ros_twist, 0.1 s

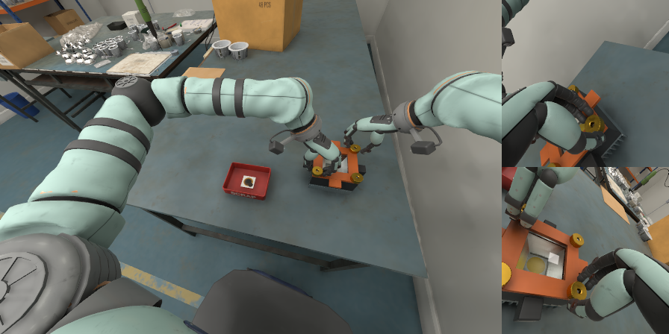R 584 -91 90, -1 -1 -100, 41 91 -1, 25, tips 12 22 104, 19 60 105, 3 59 105. L 482 -4 90, -1 2 -100, -1 100 2, 25, tips 14 -21 104, 18 -59 105, 3 -58 105. Base. Camera 215 32 465, 49 29 -82, 36 -92 -11

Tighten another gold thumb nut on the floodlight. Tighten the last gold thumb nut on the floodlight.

right_twist: {linear: {x: -0.008, y: 0.004, z: 0.007}, angular: {x: 0.05, y: -0.05, z: 2.04}}
right_gripper: {position: 0.036}
right_thumb: {thumb_x: 0.000, thumb_y: 0.000, thumb_z: 0.000}
right_index: {index_x: 0.000, index_y: 0.000, index_z: 0.000}
right_middle: {middle_x: 0.000, middle_y: 0.000, middle_z: 0.000}
left_twist: {linear: {x: -0.001, y: 0.002, z: -0.005}, angular: {x: 0.01, y: 0.03, z: 2.09}}
left_gripper: {position: 0.036}
left_thumb: {thumb_x: 0.000, thumb_y: 0.000, thumb_z: 0.000}
left_index: {index_x: 0.000, index_y: 0.000, index_z: 0.000}
left_middle: {middle_x: 0.000, middle_y: 0.000, middle_z: 0.000}
cmd_vel: {linear: {x: 0.000, y: 0.000}, angular: {z: 0.00}}
